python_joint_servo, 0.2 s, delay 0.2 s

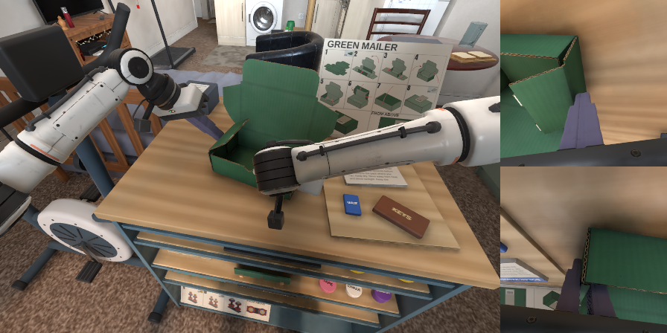R joints 98 12 -113 103 51 -88 120, 554 -79 26, 67 -27 -69, 37 93 0, 9. L joints 65 32 -47 77 74 -77 17, 643 139 70, 35 -47 -81, 33 87 -36, 0. Torso joints 278. Base. Head 5 44. Camera 151 7 432, 72 6 -69, 9 -100 0
right.servo_j([1.713, 0.208, -1.974, 1.794, 0.888, -1.536, 2.089])
right.gripper.move(0.009)
left.servo_j([1.130, 0.558, -0.818, 1.342, 1.289, -1.349, 0.300])
left.gripper.move(0.000)
torso.move(0.278)
base.move(0.000, 0.000, 0.000)
head.move(0.089, 0.766)

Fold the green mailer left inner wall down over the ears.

right.servo_j([1.706, 0.205, -1.979, 1.786, 0.885, -1.529, 2.091])
right.gripper.move(0.007)
left.servo_j([1.132, 0.562, -0.735, 1.161, 1.431, -1.365, 0.139])
left.gripper.move(0.036)
